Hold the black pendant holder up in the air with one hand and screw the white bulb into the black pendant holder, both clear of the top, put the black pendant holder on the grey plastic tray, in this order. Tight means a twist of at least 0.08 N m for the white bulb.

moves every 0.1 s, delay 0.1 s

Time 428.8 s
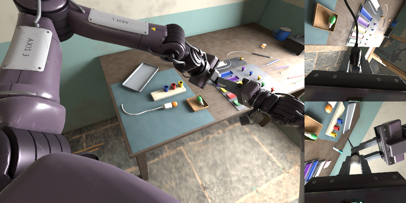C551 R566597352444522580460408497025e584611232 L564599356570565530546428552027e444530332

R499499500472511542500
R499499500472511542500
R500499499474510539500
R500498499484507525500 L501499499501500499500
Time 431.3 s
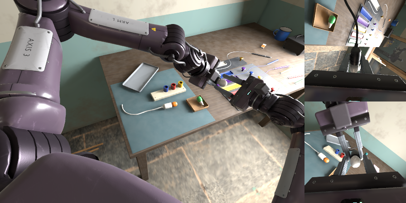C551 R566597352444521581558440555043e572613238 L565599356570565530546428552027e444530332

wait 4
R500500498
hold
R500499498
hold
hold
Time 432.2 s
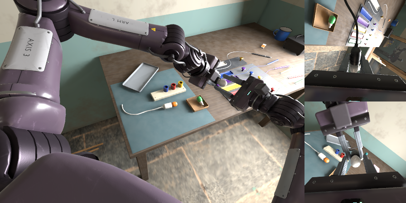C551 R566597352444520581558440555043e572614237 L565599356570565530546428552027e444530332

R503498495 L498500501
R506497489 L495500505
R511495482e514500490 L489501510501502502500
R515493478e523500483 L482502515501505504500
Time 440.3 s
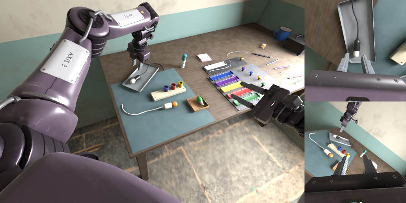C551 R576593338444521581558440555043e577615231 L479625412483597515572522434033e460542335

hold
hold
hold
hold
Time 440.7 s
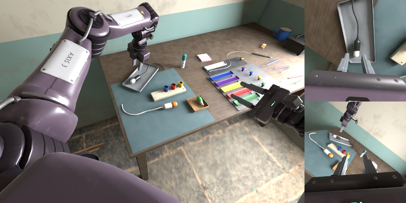C551 R576593338444521581558440555043e577615231 L479625412483597515572522434033e460542335

hold
hold
hold
hold
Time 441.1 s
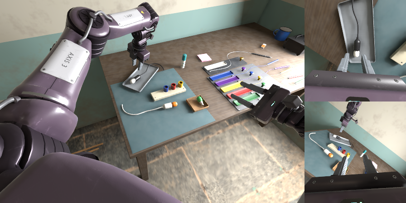C551 R576593338444521581558440555043e577615231 L479625412483597515572522434033e460542335

done
